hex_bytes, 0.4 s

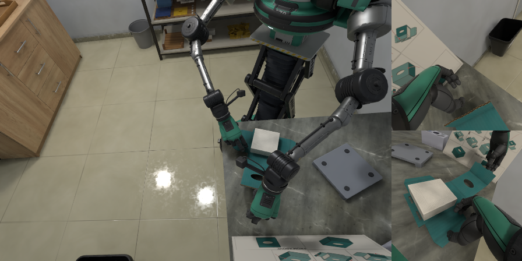R 93 816 471, 32 95 5, 25 -3 -97, 50, tips 16 18 124, 24 81 125, 7 83 124, -10 41 64, -21 39 58. L 100 754 187, -5 97 23, 34 -20 92, 31, tips 15 -25 124, 23 -70 125, 6 -70 125, -10 -40 66, -21 -39 60. Base. Camera 834, -10 83 54, 99 12 0

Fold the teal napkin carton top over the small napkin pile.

8008008008008008006E88008008008008008008008008008008008008008008007D38CD961800800800C158017F680880680280180080D8027F48048077FA8097FA800800800
